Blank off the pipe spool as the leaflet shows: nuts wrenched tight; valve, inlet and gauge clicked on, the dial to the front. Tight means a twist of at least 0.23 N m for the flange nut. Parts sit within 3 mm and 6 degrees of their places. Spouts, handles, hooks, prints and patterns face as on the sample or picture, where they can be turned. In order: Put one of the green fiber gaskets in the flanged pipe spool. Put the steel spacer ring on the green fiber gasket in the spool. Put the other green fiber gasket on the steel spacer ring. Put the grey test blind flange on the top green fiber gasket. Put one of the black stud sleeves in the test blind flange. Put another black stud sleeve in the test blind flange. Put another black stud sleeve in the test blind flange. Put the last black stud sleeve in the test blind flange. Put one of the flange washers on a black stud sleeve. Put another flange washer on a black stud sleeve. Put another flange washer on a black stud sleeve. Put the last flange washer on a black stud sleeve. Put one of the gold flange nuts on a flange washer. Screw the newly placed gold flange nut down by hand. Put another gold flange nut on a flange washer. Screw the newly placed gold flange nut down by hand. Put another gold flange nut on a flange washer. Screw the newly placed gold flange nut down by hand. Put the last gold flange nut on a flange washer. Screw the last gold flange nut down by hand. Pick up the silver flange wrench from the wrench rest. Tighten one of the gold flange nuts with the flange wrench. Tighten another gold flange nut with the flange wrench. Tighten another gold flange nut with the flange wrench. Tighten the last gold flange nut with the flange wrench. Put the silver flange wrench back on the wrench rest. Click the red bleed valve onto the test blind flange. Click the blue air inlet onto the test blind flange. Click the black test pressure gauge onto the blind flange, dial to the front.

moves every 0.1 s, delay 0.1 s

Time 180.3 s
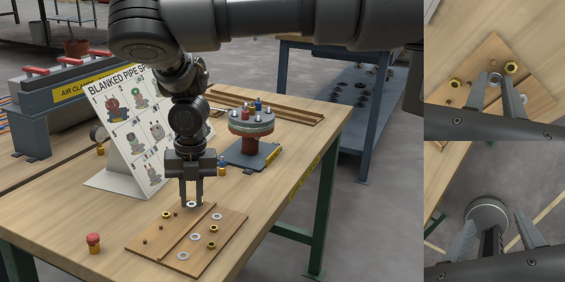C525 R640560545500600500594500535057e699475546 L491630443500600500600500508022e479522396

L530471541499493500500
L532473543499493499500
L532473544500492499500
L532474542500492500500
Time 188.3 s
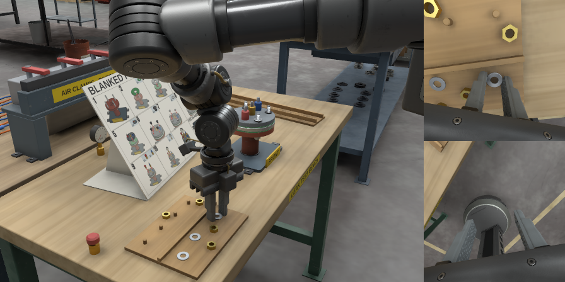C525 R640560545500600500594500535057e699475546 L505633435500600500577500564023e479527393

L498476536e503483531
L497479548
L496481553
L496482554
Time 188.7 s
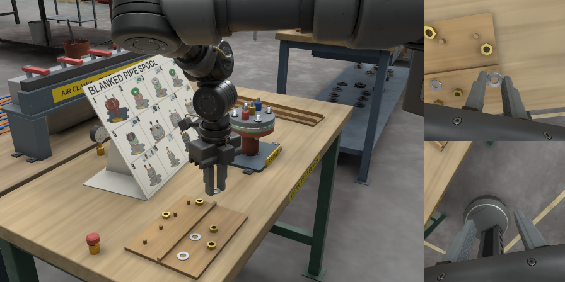C525 R640560544500600500594500535057e699475546 L504623448500600500577500564023e480520402

L496482552
L496482553
L496482553
L497482554e520488542
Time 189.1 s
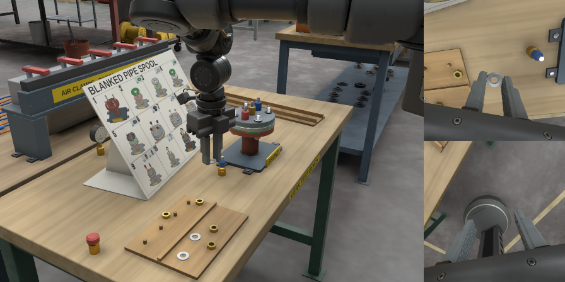C525 R640560545500600500594500535057e699475546 L501616470501600500577500564023e484516419

L497482553
L498482553
L501482552
L508480551
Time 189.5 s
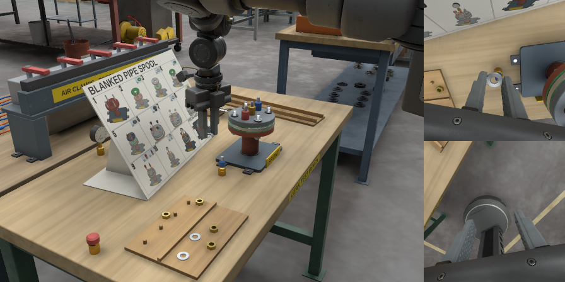C525 R640560545500600500594500535057e699475546 L500608492501600500577500564023e493513437

L516480548
L527480543
L536481536
L542481531
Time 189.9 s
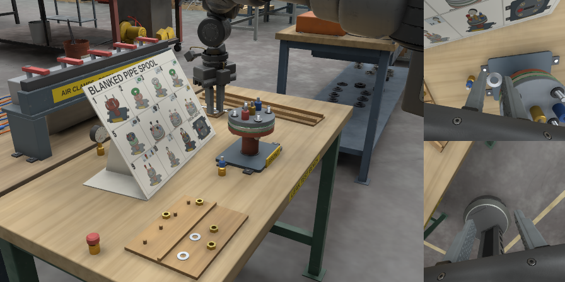C525 R640560545500600500594500535057e699475546 L505600512500600500577500564023e508510454

L543483526
L537489521
L528498515
L516509509
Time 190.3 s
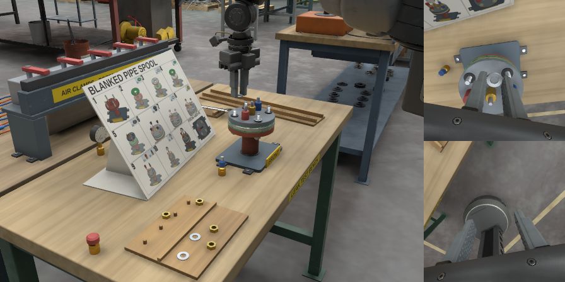C525 R640560545500600500594500535057e699475546 L522593524500600500577500564023e521507465

L506515503
L500512500
hold
hold
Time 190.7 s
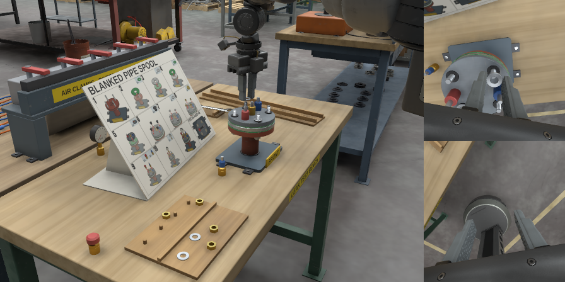C525 R640560545500600500594500535057e699475546 L526598526500600500577500564023e525510467

hold
hold
L499503500
L499507500
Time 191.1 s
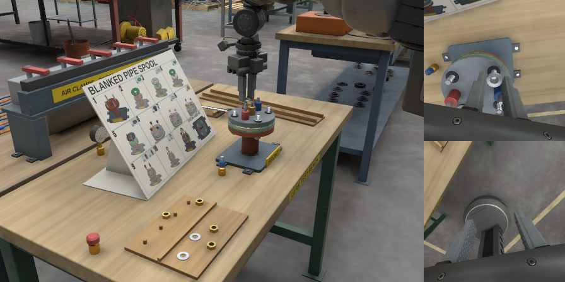C525 R640560545500600500594500535057e699475546 L526598526500600500577500564023e525511467

L499509499
L500509500
L500509500
L500509500
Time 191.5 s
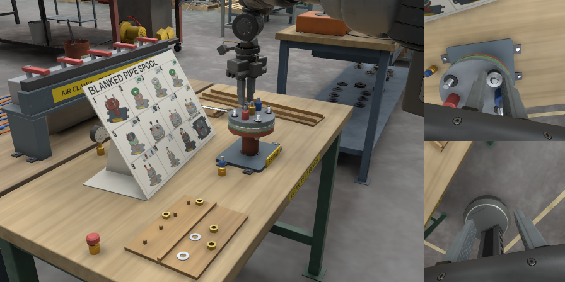C525 R640560545500600500594500535057e699475546 L526601526500600500577500564023e525513468

L500506500
hold
hold
L500500499500500500510
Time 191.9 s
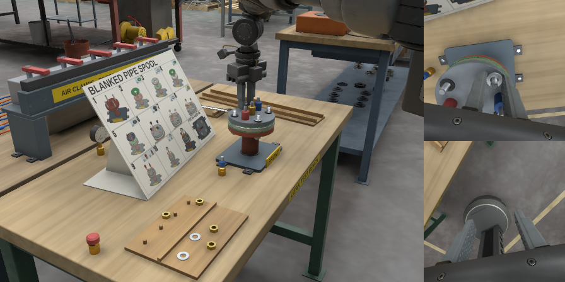C525 R640560545500600500594500535057e699475546 L526604526500600500577500564023e525515468

L500500499500500500509
hold
L500500500
L500498500
L500487500
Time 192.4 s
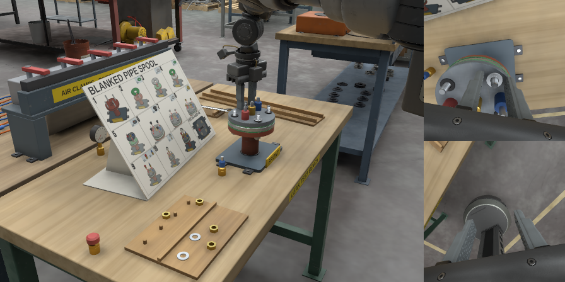C525 R640560545500600500594500535057e699475546 L526604526500600500577500564032e525515468

L499476499
L495470491e488474491
L488472481500499500500e477468482
L479486467500498500500
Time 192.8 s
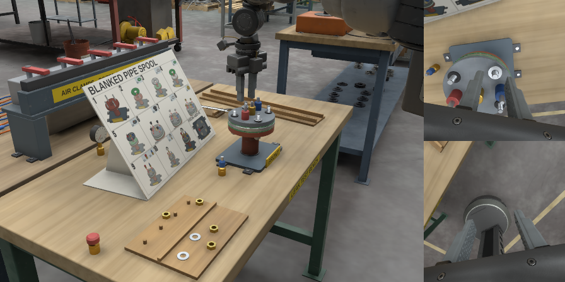C525 R640560545500600500594500535057e699475546 L525596525500600500577500563032e523508466

L472502455
L469511451500498499500
L469513450500497500500
L472513450499497500500
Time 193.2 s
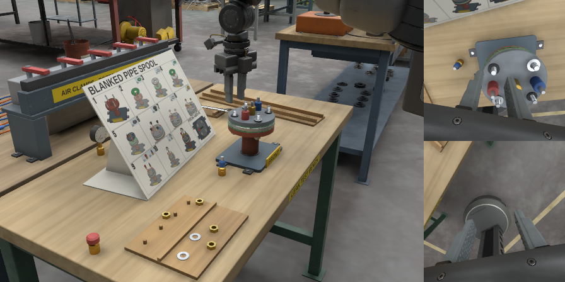C525 R640560545500600500594500535057e699475546 L515594508500600501576500565032e506503451

L475513449499498500500
L478513447499497500500
L479513445500497500500e471504452
L481513444500497500500e475503452
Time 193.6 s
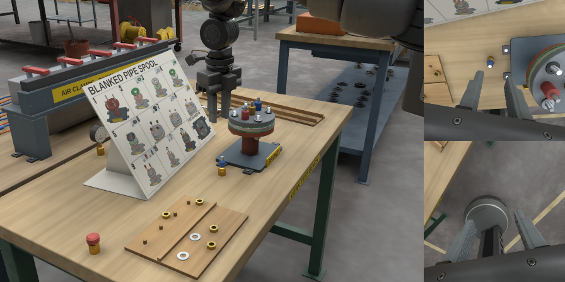C525 R640560545500600500594500535057e699475546 L505599487500600500573500569032e492506433

L484513444
L487513443499498499500
L490513443499497499500
L492513443500497500500
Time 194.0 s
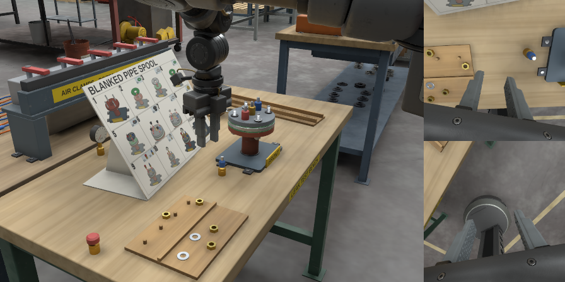C525 R640560545500600500594500535057e699475546 L499605464500600500571500571032e482508412

L492513443500497500500
L492512443
L492513443500498500500
L493514444500497500500
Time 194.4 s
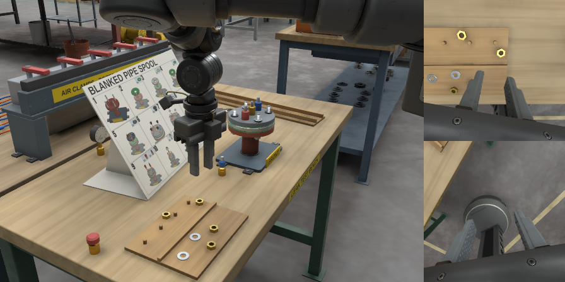C525 R640560545500600500594500535057e699475546 L496610440500600500568500574032e478512389

L493517447499497500500
L495522463
L497529479
L499530492
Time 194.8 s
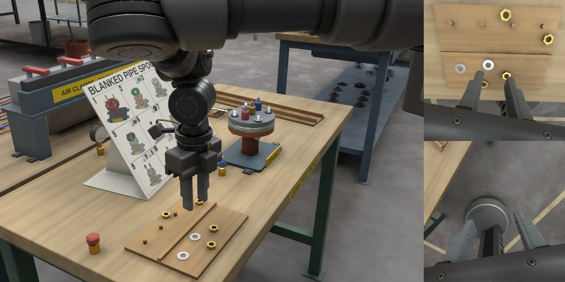C525 R640560544500600500594500535057e699475546 L494617419500600500565500576032e480517369

L500527498
L500516501
hold
hold
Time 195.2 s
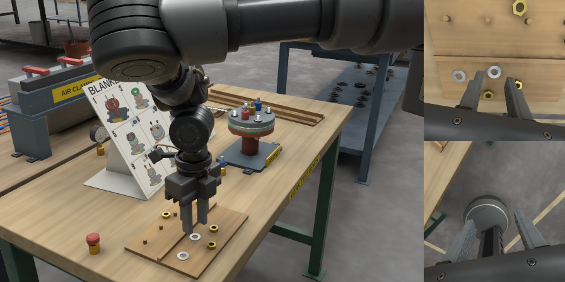C525 R640560545500600500594500535057e699475546 L494628417500600499565500576032e480522370

hold
hold
L500507501
L500514501
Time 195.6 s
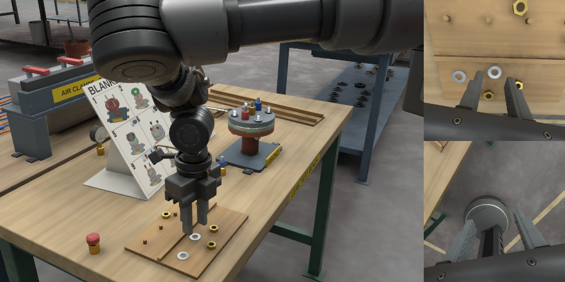C525 R640560545500600500594500535057e699475546 L494628417500600500565500576032e480522370

L500516500
L500512500e501511500
L500507500e501508498
L500503499e500502498
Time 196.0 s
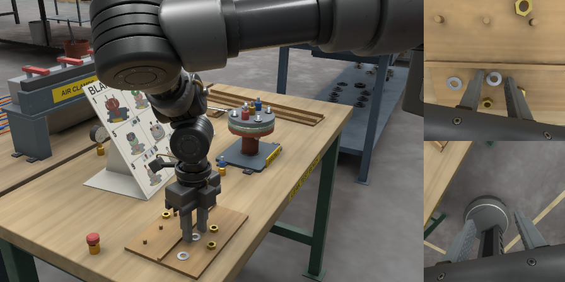C525 R640560545500600500594500535057e699475546 L493634418500600500565500576032e480526372

Le500500500
hold
hold
L500500500500499500496
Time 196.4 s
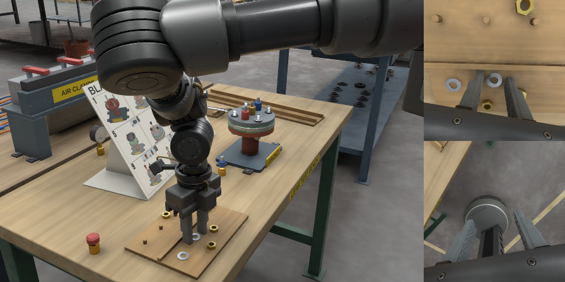C525 R640560545500600500594500535057e699475546 L493634417500600500565500576032e480527371

hold
L500500500500500500500
L500500500500501500496
hold
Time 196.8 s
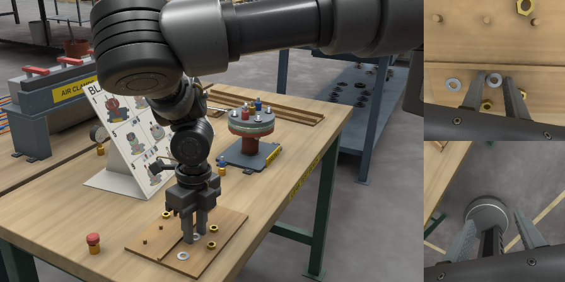C525 R640560545500600500594500535057e699475546 L493634417500600500565500576024e480527371

L500500500500500500496
hold
L500500500500500500496
hold
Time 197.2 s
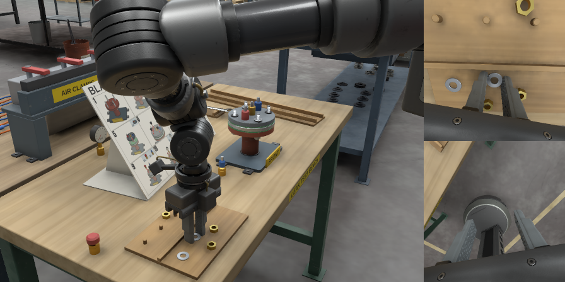C525 R640560545500600500594500535057e699475546 L493634417500600500565500576022e480527371

L500500500500500500496
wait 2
L501489501
L503478505
L510472518
L517474532
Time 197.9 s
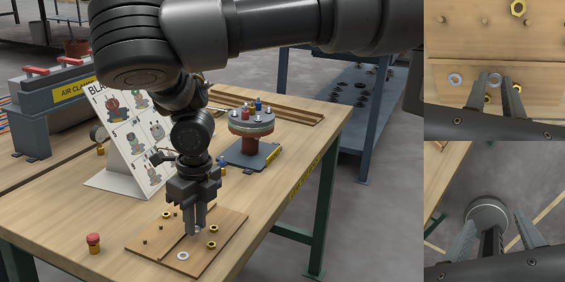C525 R640560545500600500594500535057e699475546 L494629419500600500565500576022e480525370

L521476543
L523478547e498488551
L524479547
L524479546
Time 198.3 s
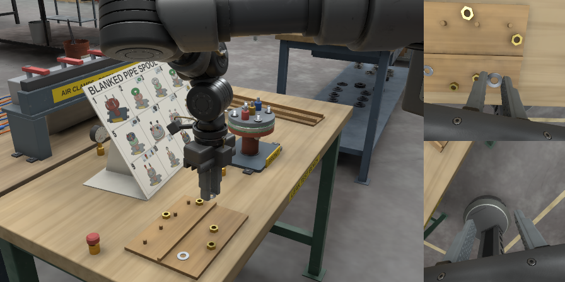C525 R640560545500600500594500535057e699475546 L502619437500600500565500576022e478521386

L524479546
L524479546
Re500500499 L524479547e514485550
L524479547
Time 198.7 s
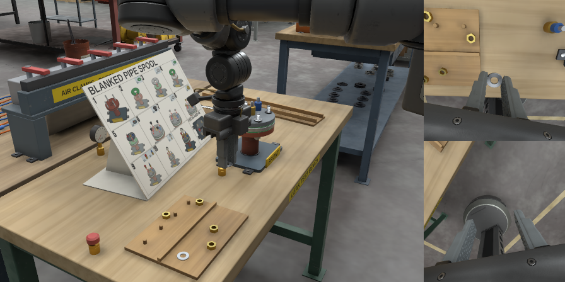C525 R640560545500600500594500535057e699475546 L512610456500600500565500576022e481516408

L524479547e520479548
L524479546e523476546
L523479546501501500500e525477542
L523479546e526485539
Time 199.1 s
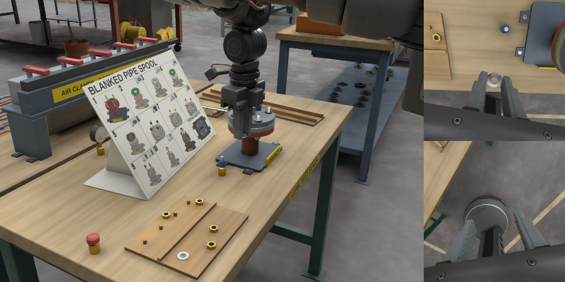C525 R640560545500600500594500535057e699475546 L521601476500600500565500576022e489508428

L523479546e529485538
L524479547e534480539
L524480546e537479537
L524479547
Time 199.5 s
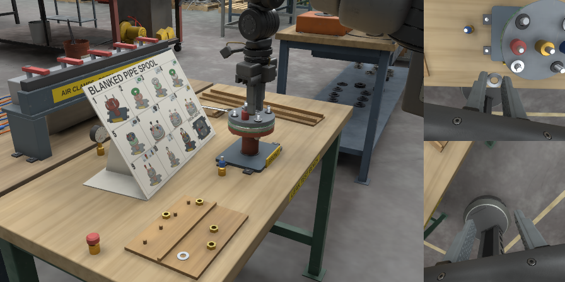C525 R640560545500600500594500535057e699475546 L530593495500600500566500575022e500501445

L523480545
L522483543
L516496533
L511510522
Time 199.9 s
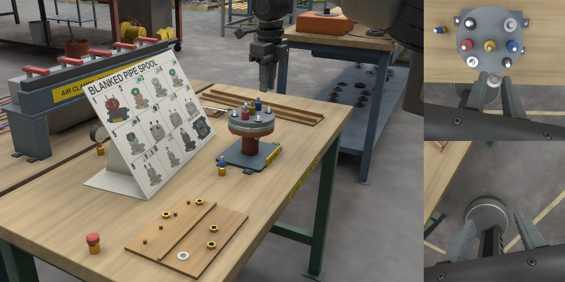C525 R640560545500600500594500535057e699475546 L539585513500600500566500575022e516496458

L505520510
L501524503
L499524499
L500520499
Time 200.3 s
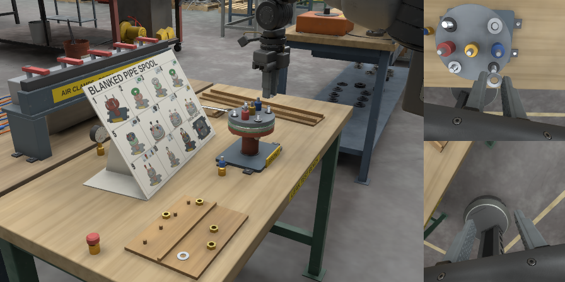C525 R640560545500600500594500535057e699475546 L541594518500600500566500575022e521501464

L500512500
hold
hold
hold
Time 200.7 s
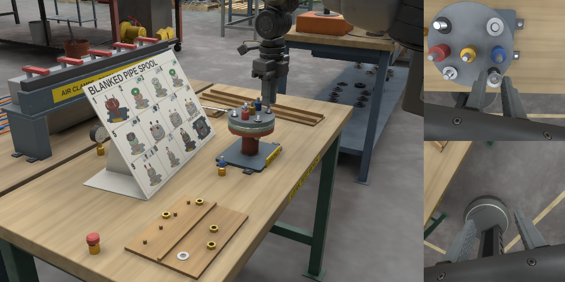C525 R640560545500600500594500535057e699475546 L541598518500600500566500575022e521505464

hold
hold
L500503500
L500506499
L500509499
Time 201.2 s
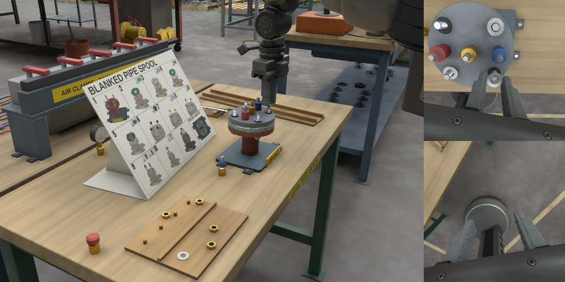C525 R640560545500600500594500535057e699475546 L541598518500600500566500575022e521505464

L500509500
L500509500
L500509500
L500506500
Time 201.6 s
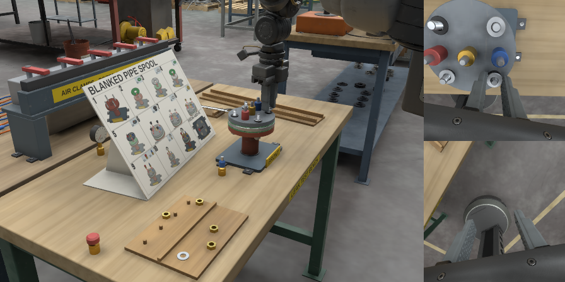C525 R640560545500600500594500535057e699475546 L541602517500600500566500575022e521508465

hold
hold
L500500500500500500510
hold
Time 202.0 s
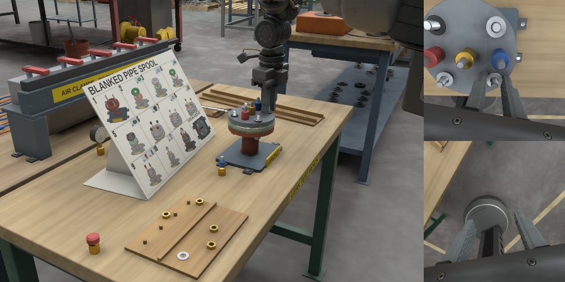C525 R640560545500600500594500535057e699475546 L541604517500600500566500575022e521509465

hold
hold
L500493500
L500482500
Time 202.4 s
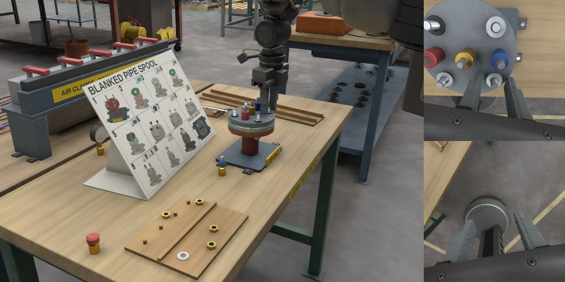C525 R640560545500600500594500535057e699475546 L541604517500600500566500575032e521509465

L498472495
L494469486
L487477473e476479479
L479493459e466488471
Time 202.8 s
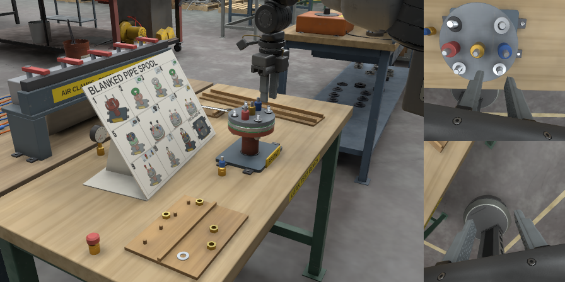C525 R640560545500600500594500535057e699475546 L540593514500600501566499575032e518502462

L475507450e461498466
L474512448
L474512448
L475512448499500500500
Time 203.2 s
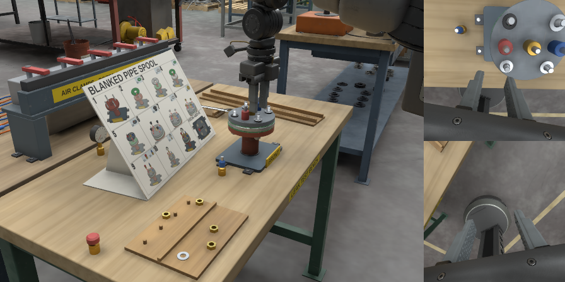C525 R640560545500600500594500535057e699475546 L530595494500600501566499575032e504499448

L475512448
L475512448
L474512448e473505453
L474512448e477505453
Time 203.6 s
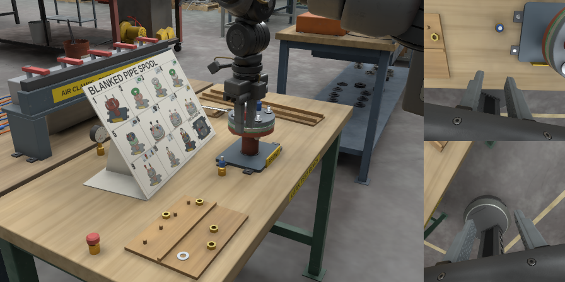C525 R640560545500600500594500535057e699475546 L520600472500600500566500575032e490503430

L475511448e479507450
L475511449e481508447
L475512449500499500500e484508444
L475512448
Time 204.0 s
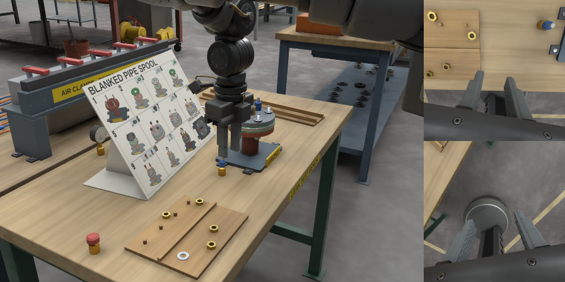C525 R640560545500600500594500535057e699475546 L510605451500600500566500575032e482505409

L475511448
L475511449
L475512448e500518435
L475512448
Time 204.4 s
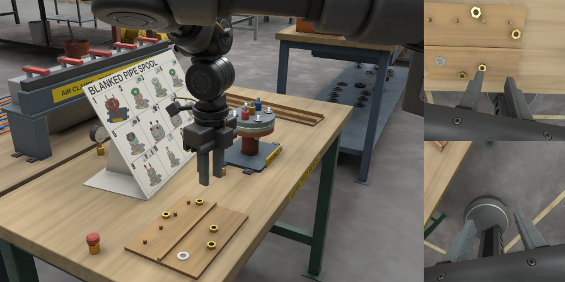C525 R640560545500600500594500535057e699475546 L500609429500600500565499576032e479510384

L475512449
L476514450
L480519460
L487526474
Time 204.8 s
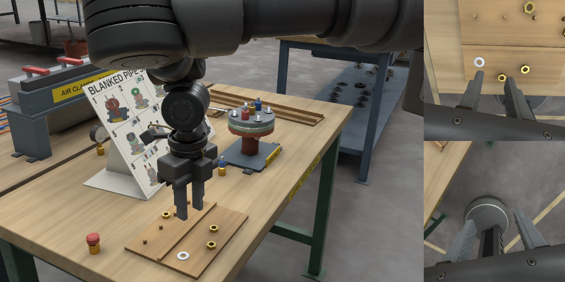C525 R640560545500600500594500535057e699475546 L491615408500600500565499576032e483516358

L494529488
L498529497
L499521501
L500510500
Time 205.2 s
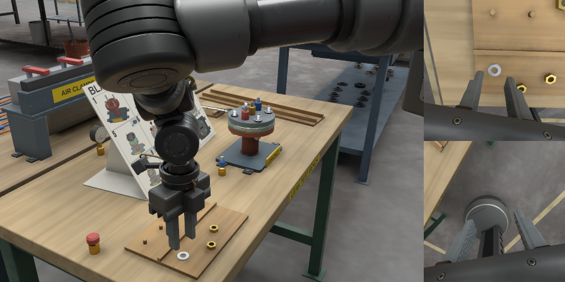C525 R640560545500600500594500535057e699475546 L488627403500600500565500576032e484520354

hold
hold
hold
L500506501e501508501
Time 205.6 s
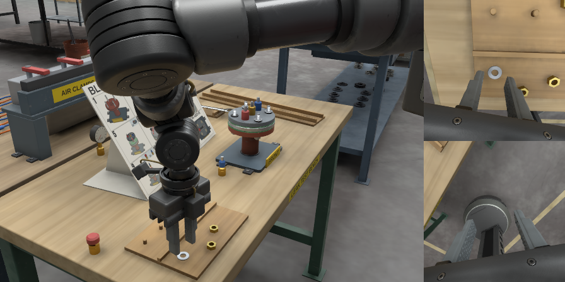C525 R640560544500600500594500535057e699475546 L488628403500600500565500576032e484521355

L500513501e500510502
L500516500e499509505
L500513500e499506506
L501507500e500505503
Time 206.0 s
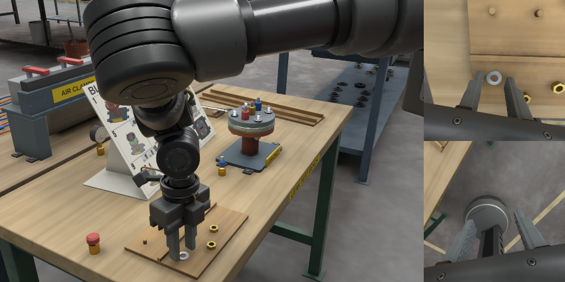C525 R640560545500600500594500535057e699475546 L488633403500600500565500576032e484524356

hold
L500500500
hold
L500500500500500500496
hold
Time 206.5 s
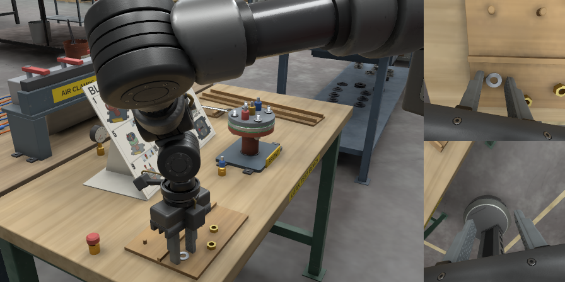C525 R640560545500600500594500535057e699475546 L488634403500600500565500576032e484525356

hold
L500500500500500500496
L500500500500500500496
L500500500500500500496
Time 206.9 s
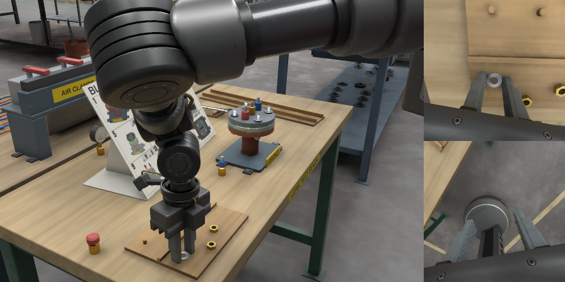C525 R640560545500600500594500535057e699475546 L488634403500600500565500576025e484525356

hold
L500500500500500500496
hold
L500500500500500500505
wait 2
L501488502
L502477507
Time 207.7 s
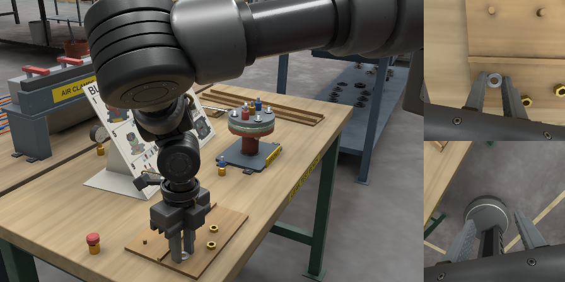C525 R640560545500600500594500535057e699475546 L488634403500600500565500576023e484525356

L507473522
L512476538
L515479550
L515481554e490492555
